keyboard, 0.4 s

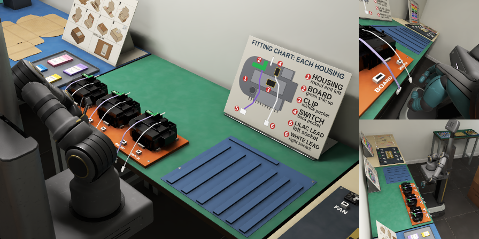R -254 1038 1412, 25 94 24, 69 0 -72, 15, tips 14 20 91, 14 58 92, 6 36 62. Base. Camera 1079, -1 55 84, 100 1 0

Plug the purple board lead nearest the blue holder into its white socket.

> d7 f32 w9 k6 q1 j3
